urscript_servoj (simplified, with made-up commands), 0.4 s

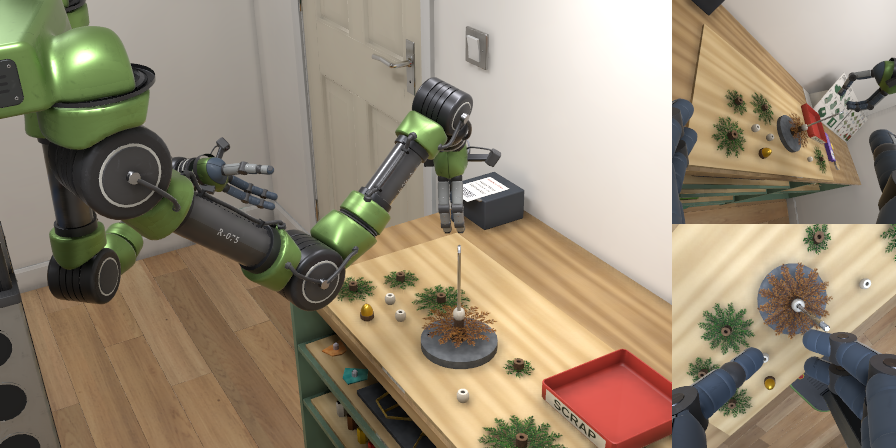R joints -13 39 89 19 -99 145, 666 -69 250, -1 -13 -99, -58 -80 11, 30, tips 0 -24 146, 12 22 147, -12 22 147. L joints 49 -12 113 113 -102 67, 448 289 222, 81 -54 -22, -19 -60 77, 126, tips 0 75 145, 12 -74 147, -12 -74 147. Torso joints 621. Base. Camera -57 -1266 1005, 34 81 -48, 91 -41 -6
right: servoj([-0.2221, 0.6825, 1.5616, 0.3373, -1.7310, 2.5333])
right: rq_move(195)
right: set_thumb([0.000, -0.024, 0.146])
right: set_index([0.012, 0.022, 0.147])
right: set_middle([-0.012, 0.022, 0.147])
left: servoj([0.8625, -0.2084, 1.9730, 1.9668, -1.7851, 1.1769])
left: rq_move(0)
left: set_thumb([0.000, 0.075, 0.145])
left: set_index([0.012, -0.074, 0.147])
left: set_middle([-0.012, -0.074, 0.147])
set_torso([0.621])
set_base([0.000, 0.000, 0.0000])

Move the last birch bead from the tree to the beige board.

right: servoj([-0.0872, 0.7311, 1.4675, 0.5397, -1.7914, 2.7294])
set_base([0.000, 0.000, -0.0001])
